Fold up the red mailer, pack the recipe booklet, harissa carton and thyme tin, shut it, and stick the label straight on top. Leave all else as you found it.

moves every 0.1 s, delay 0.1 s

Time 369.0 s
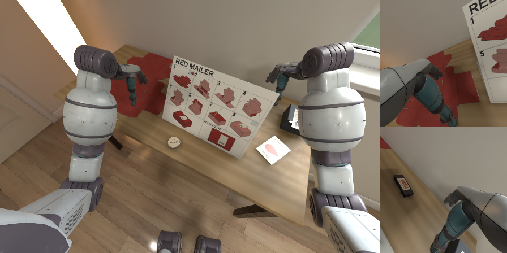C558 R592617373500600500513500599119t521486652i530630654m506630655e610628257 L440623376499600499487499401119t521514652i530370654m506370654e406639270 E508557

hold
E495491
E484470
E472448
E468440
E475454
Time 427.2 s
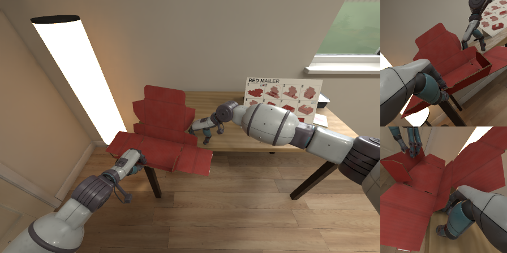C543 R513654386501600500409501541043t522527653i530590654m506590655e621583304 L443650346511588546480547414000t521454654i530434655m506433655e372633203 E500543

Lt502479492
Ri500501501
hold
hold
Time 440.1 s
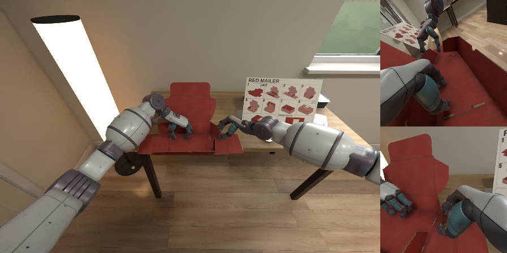C543 R541646393437577502497496600034t521531653i530585654m506585655e646581279 L486654392500600498401499490042t521474653i530411654m506412654e408616299 E500543

R471497499504498498500
R466496499504497497500i500500501 Lt500496500i500502500m500499500
R465497502504498496500
R466501505504499495500i500501501 Lt500497500i500501500
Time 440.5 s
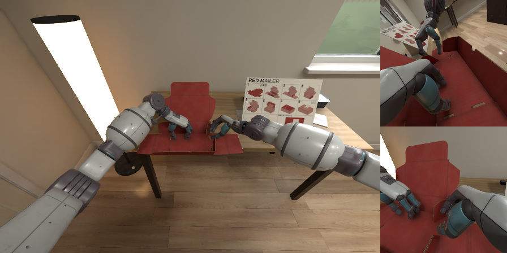C543 R530644392440580504494490599033t521531653i530584655m506585655e642585281 L486654392499600498401499490042t521474653i530411654m506412654e408616299 E500543

R467505508503499494500e478513517 Lt500498500
R469509512503498493500e476511520
R475508513503498494500m500501500e479509517
R486508507502499496500i500501499e488507509
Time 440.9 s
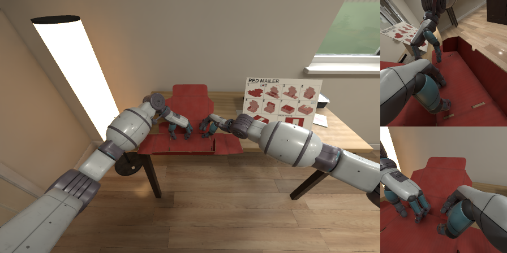C543 R517646396447584507491486599033t521531653i530584655m506584654e634591288 L486654393499600498401499490042t521474653i530411654m506412654e409616299 E500543

hold
R500502501
hold
Rm500501500
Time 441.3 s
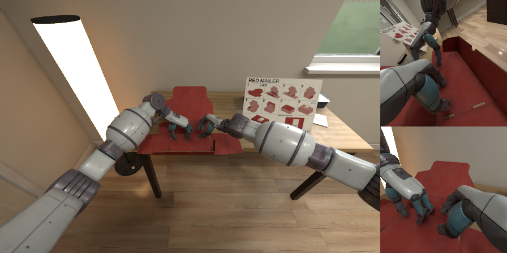C543 R515647397449586508490485598034t521531653i530585654m506585654e631593290 L486654393499600498401499490042t521474653i530411654m506412654e408616299 E500543

hold
L500502502
hold
L500502501
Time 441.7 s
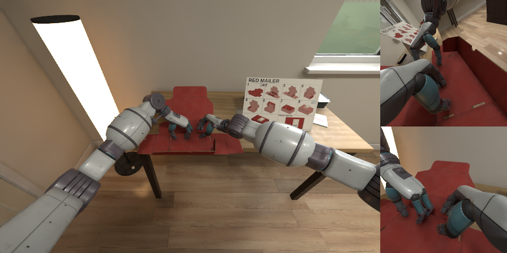C543 R515647396449586508490485598034t521531653i530585654m506585654e631593289 L486653392499600497400499490041t521473653i530412654m506412654e409616299 E500543

Lt500498500
Rm501501501
L500502500500500500500
L500502500
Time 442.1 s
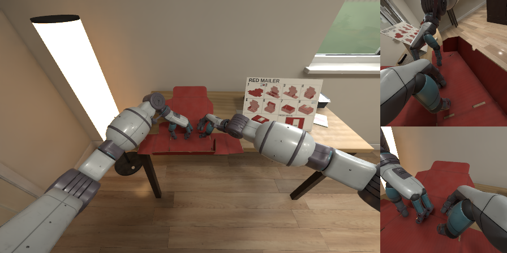C543 R515647396449585508490485598034t521531653i530585654m506585655e631592289 L486653392499600498400499490040t521472653i530412654m506412654e409616299 E500543

Rm500501500 L500500500
hold
Rm499501500
L500501500
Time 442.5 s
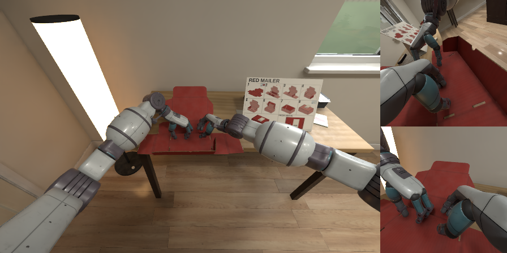C543 R515647396449585508490485598034t521531653i530585654m506586655e631592289 L486653392499600498400499490039t522471653i530412654m506412654e409616299 E500543

R501500499t500498500i500502500m499502500
R503496490t500495500i500504500m500506500 Lt500501500i500499500m500499500
R505491480t500496500m500506500 Lt500504500i500496500m500497500
R504491479501496498500m500505500 Lt500506500i500495500m500496500
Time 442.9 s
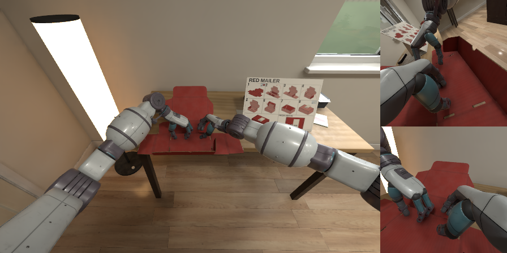C543 R516646393449586508490485598041t521528653i530588654m506590655e632592288 L486653392499600498400499490040t522471653i530412654m506411654e409616298 E500543

R503494487501491496500 L499500499
R500498495502489494500m500499500 L492494499t500503500
R499501499502488493500m500498500 L483487498
R498501500502488493500m500497500 L478480496499496498500
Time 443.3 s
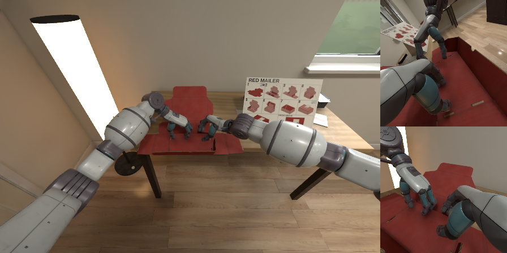C543 R517644388454588505478483596043t521527653i530589654m506592654e636588287 L484652392499600498401499490049t522477653i530407654m506407654e408616298 E500543

R498500500502488494500 L478478494497491497500
R498501499501488494500 L480482492495487496500
R498501499501488494500e497480513 L482487491495485495500
R499501500502488493500 L482491491495484495500
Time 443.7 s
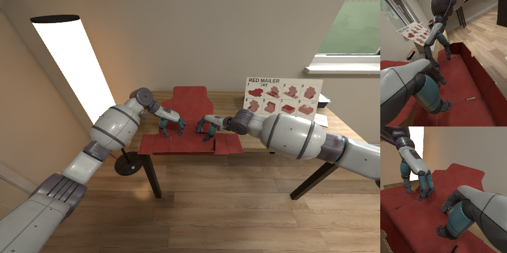C543 R516644388462592500460484590042t521526653i530589654m506589654e635581292 L476643389504600493403503476049t521477653i530407654m506407654e400615295 E500543

R499501500502489493500 L482491491494483495500
R498501499502489493500m500501500 L482491490494483494500
R498501499502488494500 L482491490495483494500
R498501500502488494500 L482491490495483495500
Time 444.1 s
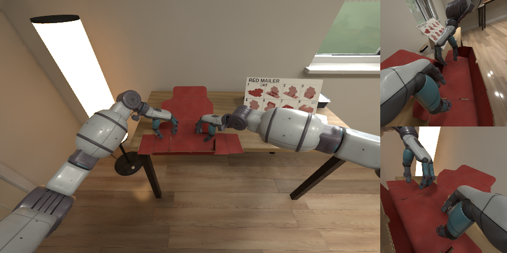C543 R516645388471596498444485582042t521526653i530589654m506589654e634575296 L469640385514598488412507453049t521477653i530407654m506407654e393619286 E500543

R498502499501488493500 L482491490494483495500
R499501499502489493500 L483491490494483495500
R498501499502489494500 L482492489495484495500
R498502499502488494500 L482492489495484494500
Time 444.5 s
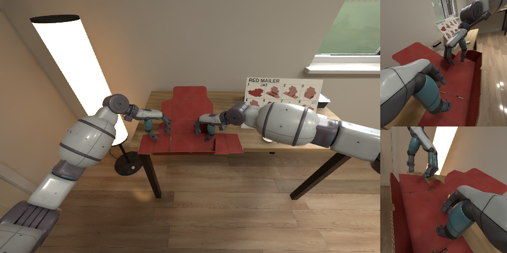C543 R516646387481598497430489570043t521526653i530589654m506590654e631571300 L462635381525596485427508432049t521477653i530407654m506407654e386622277 E500543

R498501499502488493500e492493510 L481494488495483494500
R499501499502489493500 L481498487496483494500
R498501499502489493500 L481502485497483493500
R498501499502488493500 L481505484497483493500
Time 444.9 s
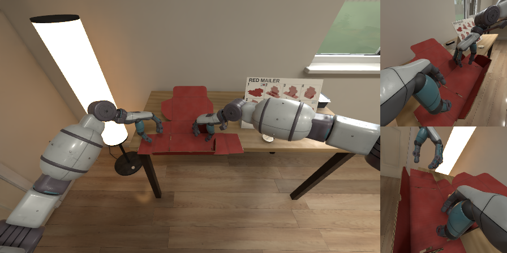C543 R516646387491600497418494557043t521526653i530589654m506590654e628569303 L454633375536592487447509416049t521477653i530407654m506407654e380625266 E500543

R498501499502488494500 L481506484497484493500
R498505499501490495500 L481506484497484493500
R496509499501492495500 L481505484498483493500
R494512499 L483506483498483493500
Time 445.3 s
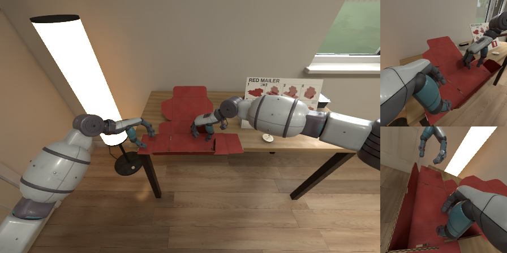C543 R515647387499600499410499543043t521526653i530589654m506590654e625568306 L447635369548587494470510405049t521477653i530407654m506407654e375629250 E500543

R493514500 L484508483498484493500
R493515500500500500500e493504504 L492515483498485492500
R493514500 L499521482499486492500
R496508500 L505525481499487492500
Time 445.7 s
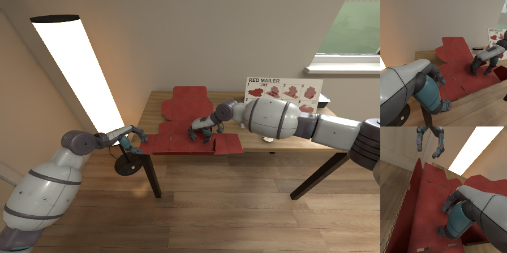C543 R512652387501600500409501541043t521526653i530588654m506590654e621570308 L442639362558581504494510401049t521477653i530407654m506407654e376634233 E500543

R499508499i500502501 L506525482500488492500
Ri501503501 L505518489500492495500
Rt501503500 L502508496500496498500
Ri501504501
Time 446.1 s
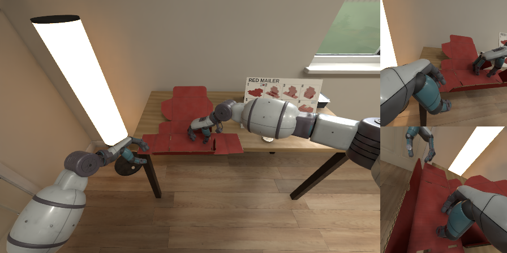C543 R512653387501600500409501541044t521524653i529587654m506590654e620570309 L444647357564576513509510401049t521477653i530407654m506407654e384642218 E500543

Rt501504500i501505501
hold
hold
R499510499t501505500i501506501 L517501505500500499500
R499512499 L533502509500500497500
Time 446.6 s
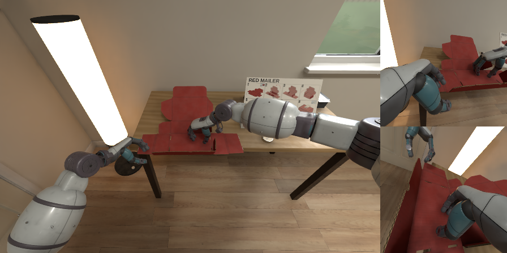C543 R512653387501600500409501541044t521525653i530588654m506590654e620570309 L445647357564576514510510401049t521477653i530407654m506407654e384642218 E500543

Ri500507501 L532501519
Rt501506499 L518500530
L508499537e514503535
L505500538
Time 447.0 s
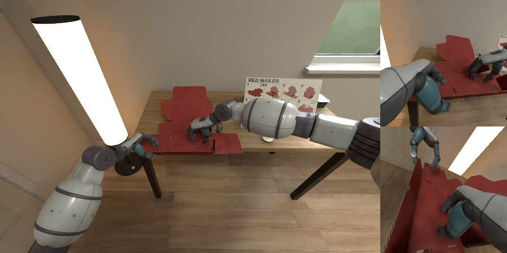C543 R512653387501600500409501541044t521525653i530589654m506590654e620570310 L456647366566574513510509401049t521477653i530407654m506407654e391646227 E500543

Rt502506499i501507502 L511497535
L519495530
L528495519500499501500
R501512499i501508502 L535497509500499503500m500499501
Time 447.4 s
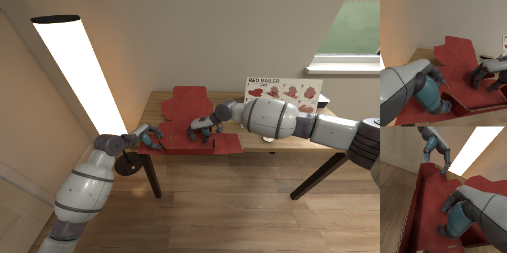C543 R511653387500600500409500541040t522529653i530588654m506590654e620571309 L461645379566574513509509401050t521478653i530407654m506407654e397646241 E500543

Rt500502500i500509501 L537500499500499506500t501499501
Rt500501500 L537503493500500508500
Rt500500501i500509501 L535508487500500508500
Rt500499501 L530512484500500508500t502500500
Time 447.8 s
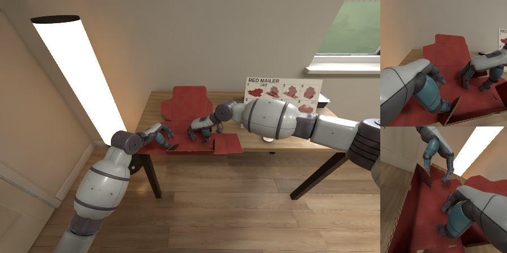C543 R512653387500600500409500541039t522530652i530589654m506590654e620571309 L476645378559580513509510401049t521476654i530407654m506406655e406649246 E500543

Rt500498501i501509502 L518510488
Rt500496501 L506502498
L500489510500500499500t501502500
Rt500495501 L500476517500500497500
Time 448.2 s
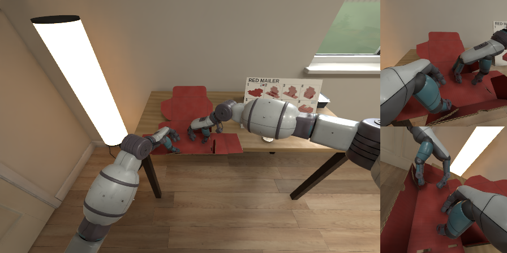C543 R511653387500600500409500541039t522530653i530589655m506590654e620571309 L482647374554583514508511401048t522476653i530407654m506406655e411651244 E500543

Rt500494501 L500465505t500502500
Ri500510501 L500465486t499501500
Rt499493501i500511501 L500480467
L501499459
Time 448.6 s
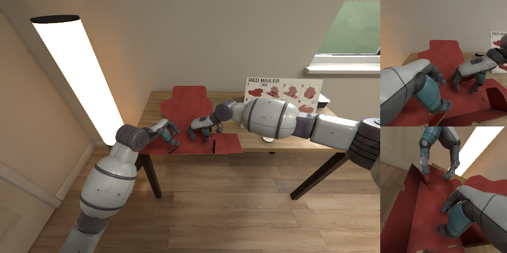C543 R511653387500600500409500541039t522530653i530588655m506590654e620571309 L482633372556581514509511401050t522477653i530407654m506406655e410649249 E500543

Rt499492501 L501516460
Rt499491501 L501524469
L499528491
Rt499490500 L497524513
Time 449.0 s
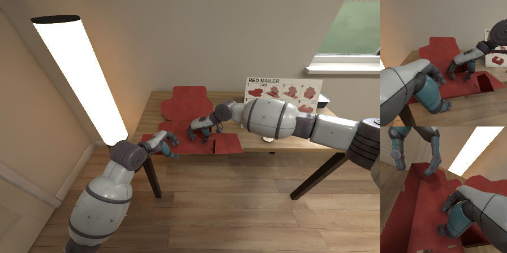C543 R511653387500600500409500541041t521529653i530590655m506590654e620571309 L483640357556581514509511401050t522477653i530407654m506406655e408652235 E500543

L495511530
L495499535
L497494525
Rt501501500i500501500m500499500
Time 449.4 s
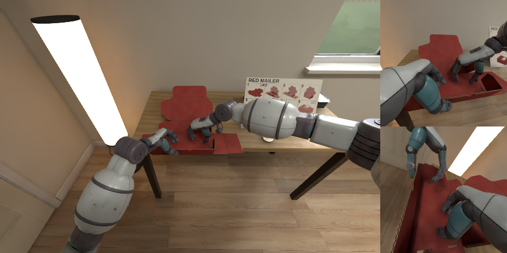C543 R511653387500600500409500541047t521523653i530590655m506590654e620571309 L481642368556581514509511401051t522479654i530407654m506406655e408651239 E500543

Rt501507499i500496499m500498499
Rt501511499i500493499m500497499 Lt499498500
Rt501513499i500492499
Ri500492499m500498500 Lt499498499
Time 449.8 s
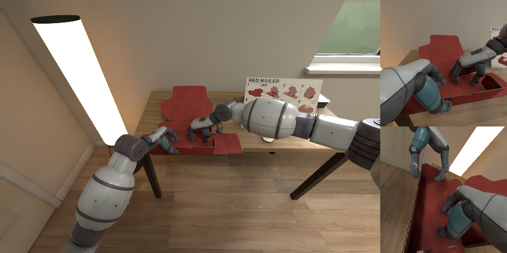C543 R511653387500600500409500541042t521527653i530590654m506588654e620571309 L481642369556581514509511401051t521478654i530407654m506406655e409651241 E500543

Rt501507499i500494499 L500501502
Rt501504500i500497500m500500501
Rt501501500i500499500m500502500 Lt500498500
Rt501500500i500501500m500502500 L500502503
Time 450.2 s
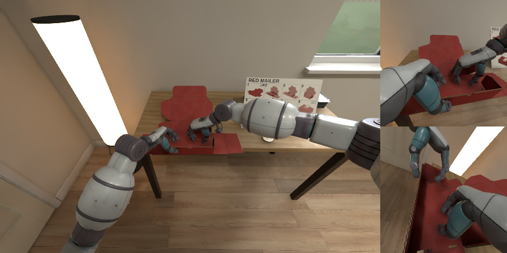C543 R511653387500600500409500541035t521531652i530587654m506587654e620571309 L481642369556581514509511401051t521478653i530407654m506406655e409651241 E500543

Rt500499500 Lt500497500
Rt500498501
Ri500502501m500501501
Rt500497501
L497492501500500498500t500499500i500502501m500504500
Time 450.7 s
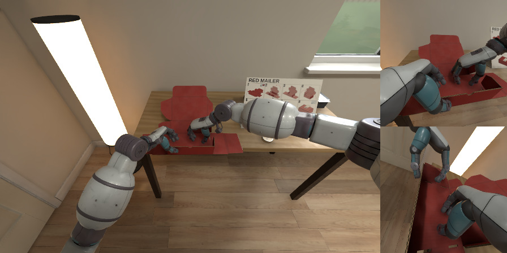C543 R511653387501600500409501541036t521531652i530587654m506589654e620571310 L481642369556581514509511401050t521477653i530407654m506406655e409651242 E500543

L493475500500500497500t500501500i500504501m500505500
L485465503500500496500i500504500m500506500
L475468509499501496500t500499500m500502500
Rt500496501 L465481516499501496500t501492499i500505499m500502499
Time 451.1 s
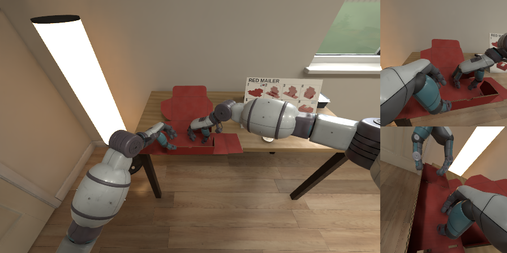C543 R511653387501600500409501541036t521531653i530587654m506588654e620571310 L478633369559579514509511401046t521478653i530411655m506411655e407649244 E500543

L456492522500500496500t501482497i500510498m500504498
L452501525500500496500t500498500i500502500m500502500
Ri500503501 L451504526500500497500t499501501
L453507529499500497500t500501501i500499501
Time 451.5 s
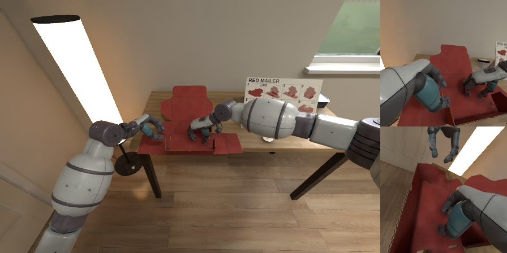C543 R511653387501600500409501541036t521531653i530586654m506588654e620571310 L462628377564576513509510401029t522466652i530418653m506415653e397644248 E500543

L458514532498501497500t501489498i500507499m500503499
L466522537497503496500t500499500i500499500m500501500
L475530540496504497500e503490528
L484533542495504498500m500499501
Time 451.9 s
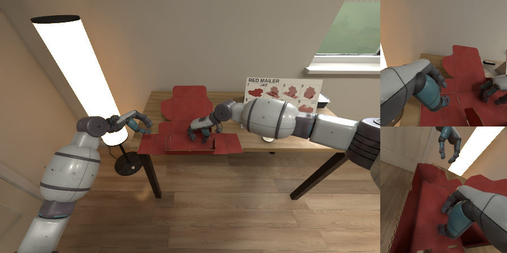C543 R511653387501600500409500541036t521531653i530586654m506588654e620571310 L444633389568573509507507400026t522464652i530419654m506416654e391639254 E500543

L492533543496503501500
L502529541497502505500
L516523537498501510500
L528515527500499511500
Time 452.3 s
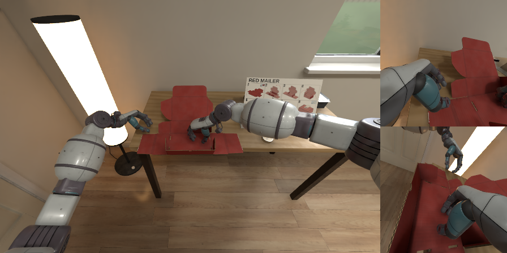C543 R511653387501600500409501541036t521530653i530586654m506588654e620571309 L440646405568573501501500400034t521469653i530415654m506415655e395634269 E500543

L537508513501499508500
L533504493
L519499477
L508498466500500499500
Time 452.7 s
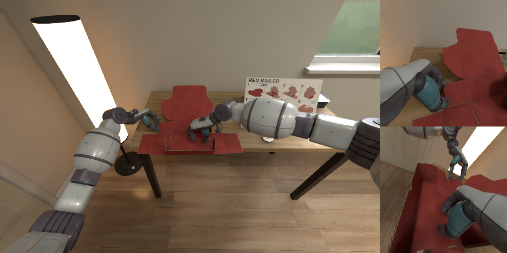C543 R511653387500600500409500541037t521530653i530586654m506589654e620571309 L452650411560580501501500400034t521469653i530415654m506415655e401633275 E500543

L506496463500500498500i500501500
L512495468502501498500
L521493475505503498500
L531493484506504499500i500502500
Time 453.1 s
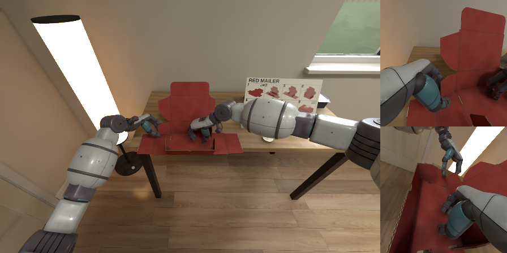C543 R511653387501600500409501541037t521530653i530586654m506589654e620571310 L456648397561579503501502400034t521469653i530414655m506415655e398639263 E500543

L537494493505504502500
L540496501504503504500i501501500
L540499505504502505500
L538504508504502506500
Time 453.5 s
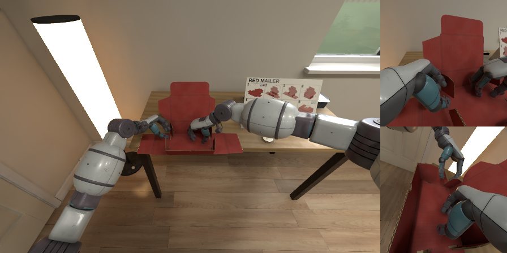C543 R511653387501600500409501541037t521530653i530586654m506589654e620571310 L469645392560580506496510401034t521469653i530416654m506415655e403642261 E500543

L536509513504502507500
L527510513503501506500
L514506508i500499500
L503503503500500501500
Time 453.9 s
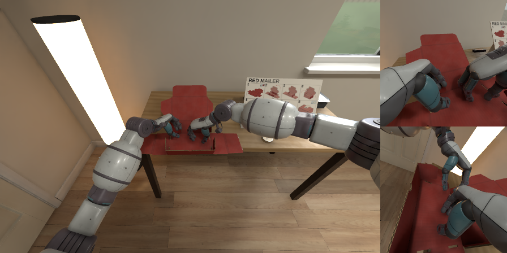C543 R511653387500600500409501541037t521530653i530586654m506589654e620571310 L483647396552585509493515401033t521469653i530416654m506415655e411643266 E500543

Lm500499500
hold
hold
Lm500498500
hold
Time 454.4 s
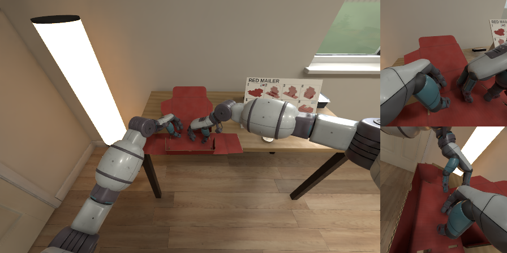C543 R511653387500600500409500541037t521530653i530586654m506589654e620571310 L484647397552585509493515401034t521469653i530415654m506415654e412642266 E500543

L499502501
hold
hold
L500502502
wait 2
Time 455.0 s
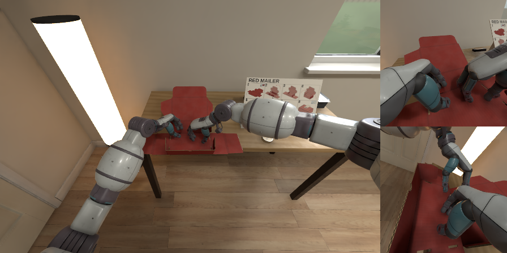C543 R511653387500600500409500541037t521530653i530586654m506589654e620571310 L484647397552585509493515401034t521469653i530415654m506414654e412643266 E500543

L501487494501505501500t500501500i499499500m500499500
L500474487501511503500m500498500
L498469489501515503500i500499500
L496475497501516503500m500500501
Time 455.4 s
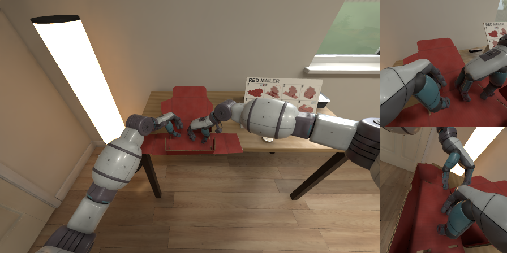C543 R511653387500600500409500541037t521530653i530586654m506589654e620571309 L484642394550586507486516402035t521470653i530414654m506413654e408641268 E500543

L494482508502518503500m500501500
L492488515502519503500
L491490518501519503500
L491490518501518504500
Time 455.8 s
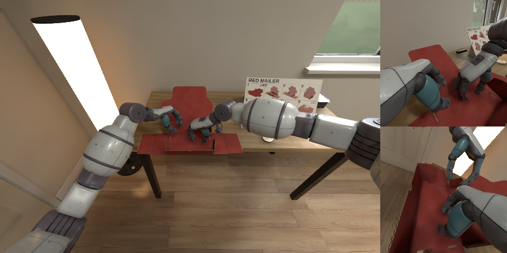C543 R511653387500600500409500541037t521530653i530586654m506589654e620571310 L482634395547588498462518409036t521470653i530414654m506414654e401632277 E500543

L490490519502518504500
L491490519502518503500
L491491518502519503500
L492492516502519504500
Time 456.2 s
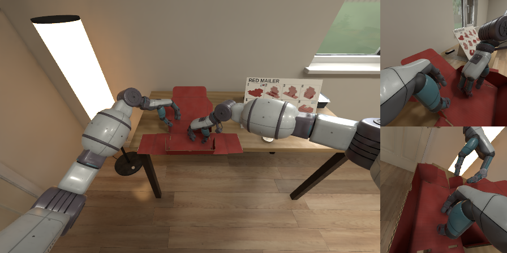C543 R511653387500600500409500541037t521530653i530586654m506589654e620571310 L477630401540591488438517423036t521470653i530414654m506414654e401621290 E500543

L492494514502518504500
L494497511502518504500
L495500507502518504500
L495501505502518504500
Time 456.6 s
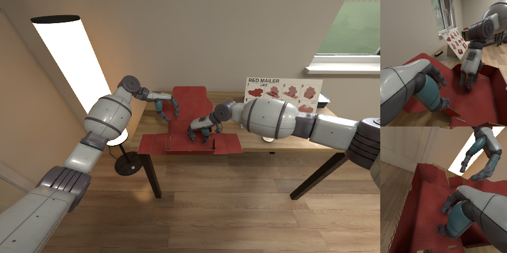C543 R511653387500600500409501541037t521530653i530586654m506589654e620571310 L474627406531593482419516443036t521470653i530414654m506414654e404611302 E500543

L495503505501518504500
L495503505502518504500
L496503505502518504500
L495503504502519505500
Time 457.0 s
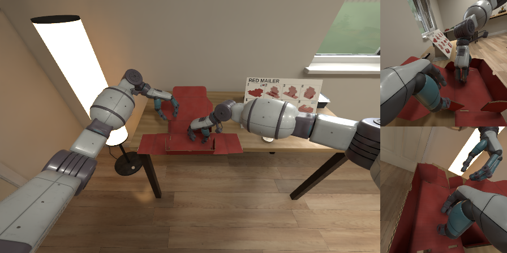C543 R511653387500600500409501541037t521530653i530586654m506589654e620571309 L471627407521595477406513467036t521470653i530414654m506414654e409602310 E500543

L496502504502519505500
L496502504502517504500
L497502503501511503500
hold
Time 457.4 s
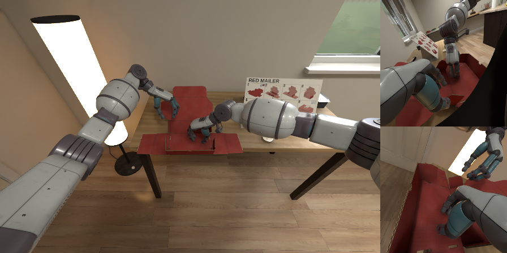C543 R511653387500600500409500541037t521530653i530586654m506589654e620571309 L469628408509597477401508493036t521470653i530414654m506414654e414593317 E500543

hold
L500501502
L500503501
L499510499499500500500
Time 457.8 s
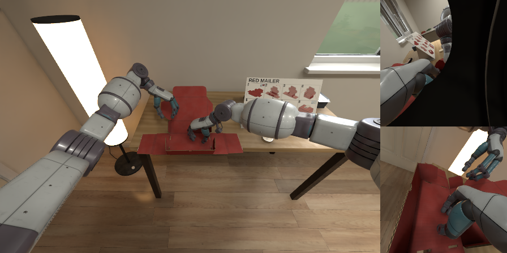C543 R511653387500600500409501541037t521530653i530586654m506589654e620571310 L468628408507597477400507497036t521470653i530414654m506414654e416591318 E500543

L498519496498500500500
L499522495497500500500
L500522496
L501521497
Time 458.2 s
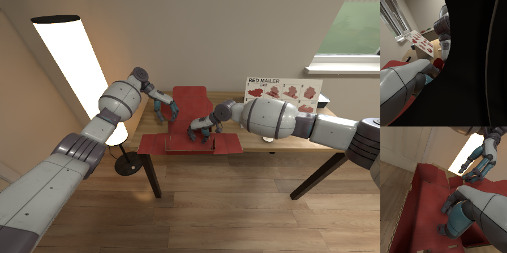C543 R511653387500600500409501541037t521530653i530586654m506589654e620571310 L468633406507596474400507497036t521470653i530414654m506414654e416594317 E500543

L501520497499500500500
L501513498
hold
hold
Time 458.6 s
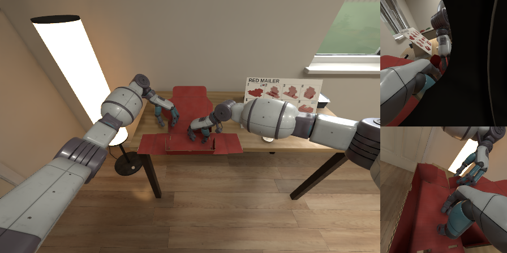C543 R511653387500600500409501541037t521530653i530586654m506589654e620571309 L468640405507596473400507497036t521470653i530414654m506414654e416597316 E500543

hold
Lt500497500i500503500m500503500
Lt500496500i500504500m500505500
Lt500496500i500504500
Lt500496500i500504500m500505500
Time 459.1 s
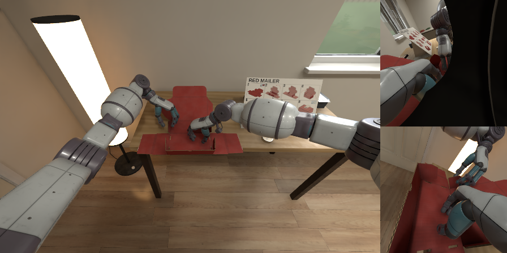C543 R511653387500600500409500541037t521530653i530586654m506589654e620571310 L468640405507596473400507497031t521468653i530416654m506416654e416597316 E500543

Lt500497500i500504500m500505500
Lt500497500i500504500m500505500
Lt500497500i500504500m500505500
Lt500497500i500504500m500505500
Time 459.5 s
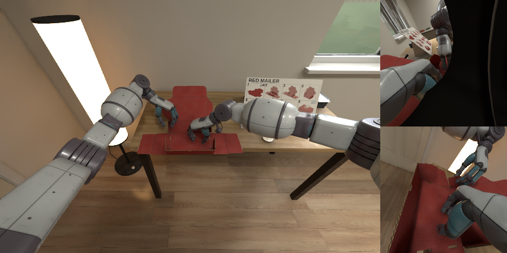C543 R511653387500600500409500541037t521530653i530586654m506589654e620571310 L468640405507596473400507497022t521464653i530421654m506423654e416597316 E500543

Lt500496500i500505500m500505500
Lt500496500i500505500m500505500
Lt500496500i500505500m500505500
Lt500496500i500505500m500505500
